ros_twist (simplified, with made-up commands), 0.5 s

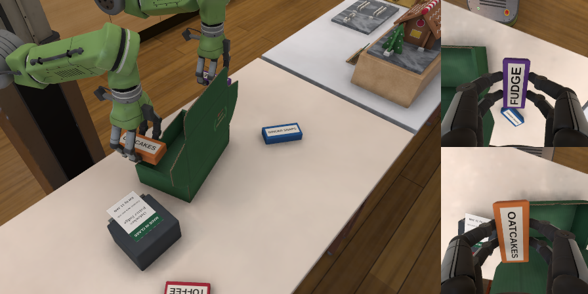R 478 -98 987, -1 -1 -100, -9 100 -1, 47, tips 18 -34 146, 18 29 146, -18 30 146, -18 -32 146. L 471 234 964, 0 0 -100, -10 100 0, 38, tips 18 28 146, 18 -25 146, -18 -26 146, -18 27 146. Base. Camera 920 -455 1570, -35 57 -74, 85 52 -1

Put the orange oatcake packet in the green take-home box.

right_twist: {linear: {x: 0.061, y: 0.147, z: -0.146}, angular: {x: 0.00, y: 0.00, z: 0.00}}
right_gripper: {position: 0.032}
right_thumb: {thumb_x: 0.000, thumb_y: 0.000, thumb_z: 0.000}
right_index: {index_x: 0.000, index_y: 0.000, index_z: 0.000}
right_middle: {middle_x: 0.000, middle_y: 0.000, middle_z: 0.000}
right_ring: {ring_x: 0.000, ring_y: 0.000, ring_z: 0.000}
left_twist: {linear: {x: -0.007, y: -0.010, z: -0.014}, angular: {x: 0.00, y: 0.00, z: 0.00}}
left_gripper: {position: 0.023}
left_thumb: {thumb_x: 0.000, thumb_y: 0.000, thumb_z: 0.000}
left_index: {index_x: 0.000, index_y: 0.000, index_z: 0.000}
left_middle: {middle_x: 0.000, middle_y: 0.000, middle_z: 0.000}
left_ring: {ring_x: 0.000, ring_y: 0.000, ring_z: 0.000}
cmd_vel: {linear: {x: 0.000, y: 0.000}, angular: {z: 0.000}}
